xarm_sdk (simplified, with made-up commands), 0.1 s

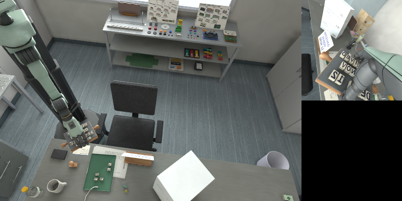R 543 40 330, 0 0 -100, 100 -1 0, 115, tips 19 -20 144, 28 131 145, 6 131 147, -16 131 143. Base. Camera 1165 103 1500, -43 35 -84, 57 82 5
arm.set_servo_cartesian([543.0, 39.8, 329.7, -179.9, 0.3, 89.5])
arm.set_gripper_position(850)
arm.move_thumb(19.0, -20.3, 143.6)
arm.move_index(28.0, 131.5, 145.5)
arm.move_middle(5.6, 131.2, 147.3)
arm.move_ring(-15.8, 131.3, 143.4)
base.move(0.0, 0.0, 0.0)

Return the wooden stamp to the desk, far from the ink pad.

arm.set_servo_cartesian([542.0, 39.7, 336.7, -180.0, 0.4, 89.5])
arm.move_thumb(15.5, 2.7, 147.8)
arm.move_index(27.5, 112.3, 150.4)
arm.move_middle(6.2, 119.8, 148.9)
arm.move_ring(-14.9, 124.6, 145.3)
